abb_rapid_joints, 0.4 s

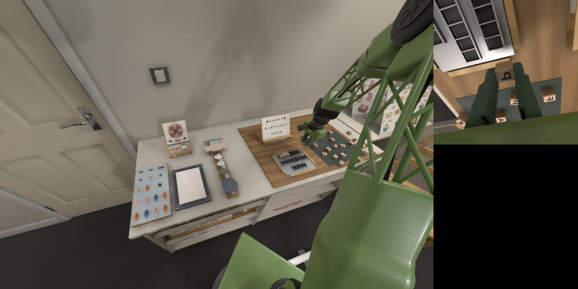R joints -8 36 112 0 31 50, 780 103 67, 1 0 -100, 67 75 0, 23. Torso joints 565. Base. Camera 8 236 687, 59 36 -73, 52 -85 0
MoveAbsJ [-8.2,36.1,112.0,-0.3,31.5,50.2], vmax, fine, tool0;
g_MoveTo 22.8;
Set_torso [565.3];
Set_base [0.0,0.0,0.0];

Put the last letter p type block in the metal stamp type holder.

MoveAbsJ [-12.8,34.2,119.6,0.1,26.1,54.5], vmax, fine, tool0;
g_MoveTo 0.0;
Set_base [-0.1,0.1,0.0];
